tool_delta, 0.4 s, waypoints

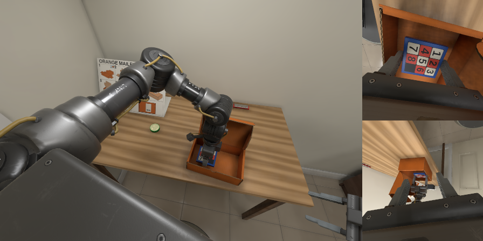R 395 511 97, -55 68 48, -43 27 -86, 60. L 119 628 330, 0 100 -1, 33 1 94, 83. Base. Head 27 49. Camera 686, 0 76 65, 100 0 0

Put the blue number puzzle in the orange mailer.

R500500500 L500501535500500500490
